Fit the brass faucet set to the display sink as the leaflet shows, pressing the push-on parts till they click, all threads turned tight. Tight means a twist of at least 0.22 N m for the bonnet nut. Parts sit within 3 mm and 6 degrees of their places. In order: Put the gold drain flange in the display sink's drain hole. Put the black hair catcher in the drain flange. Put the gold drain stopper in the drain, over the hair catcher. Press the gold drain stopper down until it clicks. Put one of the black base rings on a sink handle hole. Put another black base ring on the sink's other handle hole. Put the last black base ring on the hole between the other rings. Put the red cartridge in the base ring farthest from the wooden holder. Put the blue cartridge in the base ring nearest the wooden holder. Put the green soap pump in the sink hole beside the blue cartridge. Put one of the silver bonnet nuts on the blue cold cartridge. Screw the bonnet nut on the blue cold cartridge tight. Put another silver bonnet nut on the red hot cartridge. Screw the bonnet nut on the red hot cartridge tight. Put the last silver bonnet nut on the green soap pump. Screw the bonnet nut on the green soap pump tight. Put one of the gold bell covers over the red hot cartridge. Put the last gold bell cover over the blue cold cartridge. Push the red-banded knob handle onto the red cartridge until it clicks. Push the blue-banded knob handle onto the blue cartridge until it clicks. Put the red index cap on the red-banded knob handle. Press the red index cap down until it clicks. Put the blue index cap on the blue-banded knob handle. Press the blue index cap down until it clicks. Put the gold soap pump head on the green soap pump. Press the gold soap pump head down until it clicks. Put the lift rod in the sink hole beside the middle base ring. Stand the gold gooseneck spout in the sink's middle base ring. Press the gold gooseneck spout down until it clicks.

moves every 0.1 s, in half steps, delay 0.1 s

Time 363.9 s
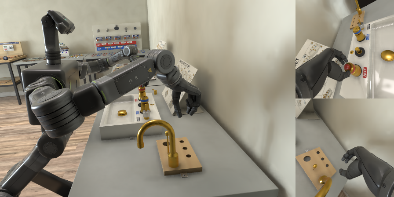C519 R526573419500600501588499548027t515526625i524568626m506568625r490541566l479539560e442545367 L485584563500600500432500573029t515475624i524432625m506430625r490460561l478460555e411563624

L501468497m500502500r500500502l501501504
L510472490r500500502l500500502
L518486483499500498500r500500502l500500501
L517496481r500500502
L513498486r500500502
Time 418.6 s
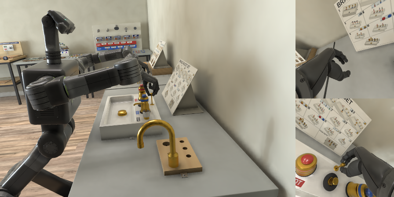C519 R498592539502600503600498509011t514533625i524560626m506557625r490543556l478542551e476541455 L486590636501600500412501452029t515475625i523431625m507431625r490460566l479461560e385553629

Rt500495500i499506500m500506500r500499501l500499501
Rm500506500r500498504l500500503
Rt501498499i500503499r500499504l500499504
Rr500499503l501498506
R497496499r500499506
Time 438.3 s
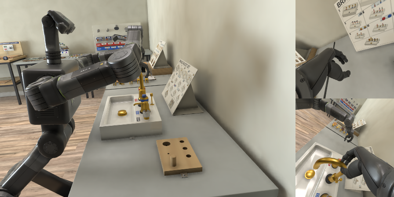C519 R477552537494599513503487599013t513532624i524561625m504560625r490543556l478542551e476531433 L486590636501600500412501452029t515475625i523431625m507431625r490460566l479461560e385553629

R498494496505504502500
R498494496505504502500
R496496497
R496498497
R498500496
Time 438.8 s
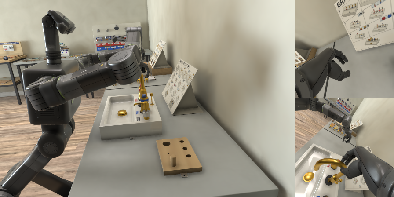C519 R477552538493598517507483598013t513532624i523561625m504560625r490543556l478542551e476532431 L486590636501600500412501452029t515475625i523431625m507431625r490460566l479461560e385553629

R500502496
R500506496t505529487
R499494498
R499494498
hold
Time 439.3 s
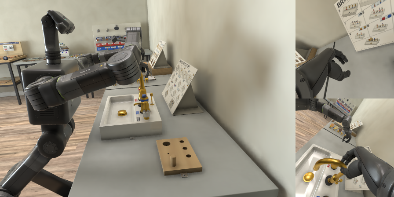C519 R477552537493598517507483598013t513532624i523561625m504560625r490543556l478542551e476533431 L485590636501600500412501452029t515475625i523431625m507431625r490460566l479461560e385553629

hold
hold
hold
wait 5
R498494496503502501500
R498494496504502503500
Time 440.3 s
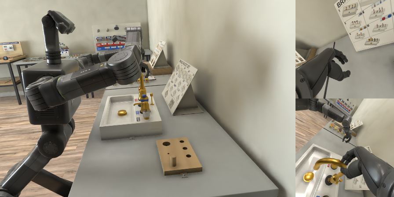C519 R477552537493598517507483598013t513532624i523561625m504559625r490543556l478542551e476533431 L486590636501600500412501452029t515475625i523431625m507431625r490460566l479461560e385553629

R500492496503504505500
R498492496503504505500
R498494496
R495498496t505531486i497482493m501481491
R498500496t503515493i498489496m501492497
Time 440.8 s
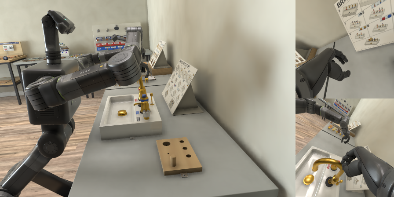C519 R477551537491598520510481598000t516548618i522554623m504549620r490543556l478542551e476533430 L485590636501600500412501452029t515475625i523431625m507431625r490460566l479461560e385553629

Rt503513494i498489496
Rt502515493i498488495m499492496
Rt502517492i498486495m499491496
Rm500491496
Rt503516492
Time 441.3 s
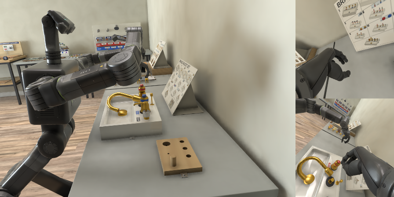C519 R478551537491598520510481598000t515550618i522554624m503545620r490543556l478542551e476533430 L486590636501600500412501452029t515475625i523431625m507431625r490460566l479461560e385553629

R497502499t503517491i498485493m501494497
Rt499487505i502501501m502508505r500498506l501498505
Rt498491505i501498501m501506505r500497511l501497509
hold
Rt497494503
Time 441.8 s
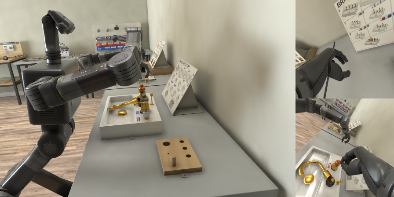C519 R477551537491598519510481598000t517546621i525555626m506547623r490540563l479539557e476533430 L486590636501600500412501452029t515475625i523431625m507431625r490460566l479461560e385553629

Rt497495502
Rt498494500i499497499m500502501r500500499
Rt498496500i499496499m500501501r500500498l500501498
Rr500500497l500500498
R498498496r500500497l500500497 L499498498
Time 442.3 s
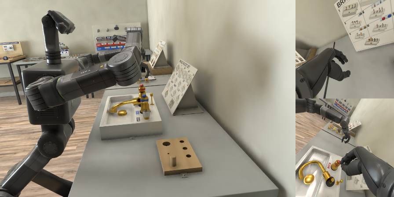C519 R477551537491598519510481598000t517544621i524553626m506547624r490540565l479539558e476533430 L486590636501600500412501452029t515475625i523431625m507431625r490460566l479461560e385553629

Rm500502501r500500497l500501498e500498500 Le498492501
R498500496r500501498e497494499 Le497482499
Rr500501498l500501499e496488497 L498498496e497474499
Re496486497 Le497470499
Rt499497500e495484498 Le497464499
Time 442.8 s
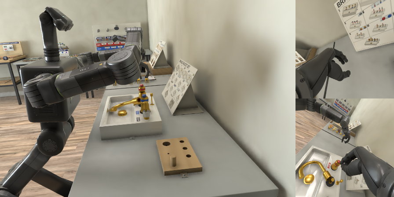C519 R477551537491598520510481598000t517544622i524552626m505547624r490541561l478540556e476532429 L486591636500600500412500452029t515475625i523431625m507431625r490460566l479461560e385549629

Re494482497 Le497460499
Rl501500499e494480497 Le497456499
Re494478497 Le499456498
Rt499498501e494478497 Le502454499
Re495478498 Le502456499
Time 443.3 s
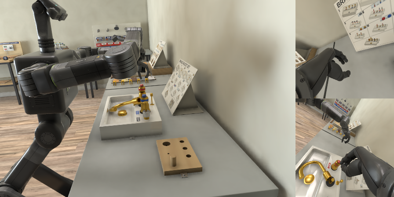C519 R477551537491598520510481598000t516542621i524551626m506548625r490541561l479540555e474527428 L486591636501600500412500452029t515475625i523431625m507431625r490460566l479461560e385539628

Rt499499501i499498499e495480498 Le504458498
R498498496e497482499 L497498499e504462498
Re497484499 L497496499e504468498
Re498488501 Le502476499
R499496498e498490501 L498494496e502484499
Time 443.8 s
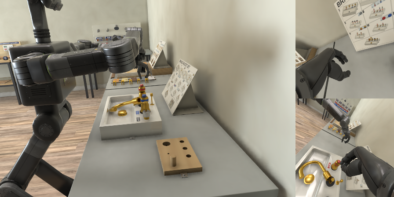C519 R477551537491598520510481598000t516542622i524551625m506549625r490541561l479540555e473522427 L485591636500600500412500452029t515475625i523431625m507431625r490460566l479461560e386528628

Re499494503 Le500492500
hold
Rt499500501m500500499
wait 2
Rm500499500
R498498496m500499500
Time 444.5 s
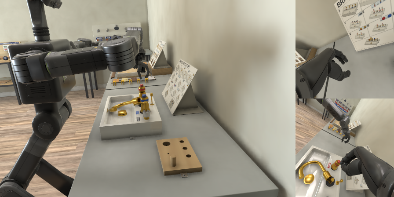C519 R478551537491598520510481598000t516542623i524551625m506549624r490541561l479540555e473521427 L485590636501600500412501452029t515475625i523431625m507431625r490460566l479461560e386526628

R496508489494494494500t499496500i500502500m501503500r500500501l500500501
R497522479487488489500t499488501i501510501m501512501r500500502l500500502
R497538474479484482500t499483501i501516501m500519501r500498503
R499548473477482478500t500485501i500515500m500517501r500499503l500500502
R496548477480484479500t500492501i499510499m500510500
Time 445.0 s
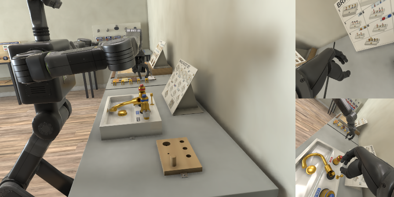C519 R478557533499600508500492600018t515530624i525563626m506563625r490540563l479540557e473521427 L485590636501600500412501452029t515475625i523431625m507431625r490460566l479461560e386526628

R496542480483486482500r500500502l500500502
R497528486489490488500r500501502e499490507
R499518489493492490500e499490507
R497510495l500499501
R496508497496498497500
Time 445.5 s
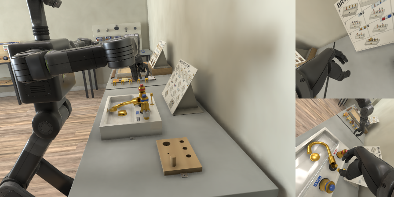C519 R478566529511599497490504599030t515524624i524569625m506569625r490540566l479540559e473519429 L485590636501600500412501452029t515475625i523431625m507431625r490460566l479461560e386525628

hold
L499496498
hold
R498498496
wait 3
R499498498
hold
hold
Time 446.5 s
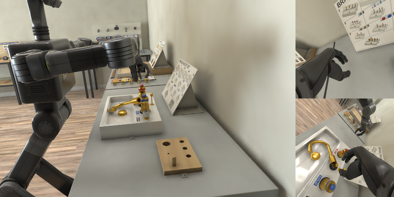C519 R478567529511599496489505599030t515524624i524569625m506569625r490540566l478539559e473519429 L486590636501600500412501452029t515475625i523431625m507431625r490460566l479461560e386525628

hold
B497505500
B490514500
B482525500
B476535500
R490496507 B470543500
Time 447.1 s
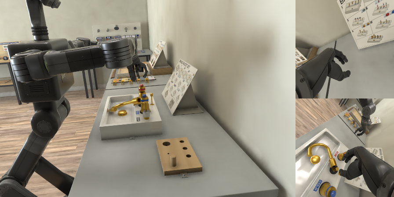C519 R473567535511599496489505599030t515524624i524569625m506569625r490540566l478539559e469519435 L480590642500600501412500452029t515475625i523431625m507431625r490460566l479461560e381526633

B466548501
B464551501
B465551500
B466549500
B469544500
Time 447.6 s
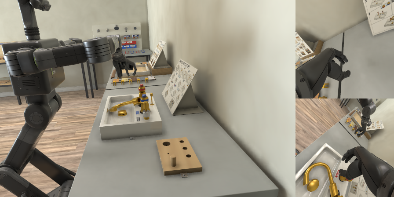C519 R450567562512599496489506599030t515524624i524569625m506569625r490540566l478539559e448519459 L458591668501600500412501452029t515475625i523431625m507431625r490460566l479461560e361525657

B473539500
B480529500
B487519500
B494509500
hold
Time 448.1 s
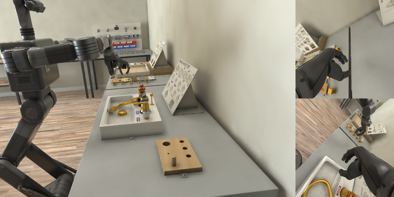C519 R437567577512599496489506599030t515524624i524569625m506569625r490540566l478539559e434519475 L444590684501600500412501452029t515475625i523431625m507431625r490460566l479461560e347525675

hold
hold
hold
hold
hold
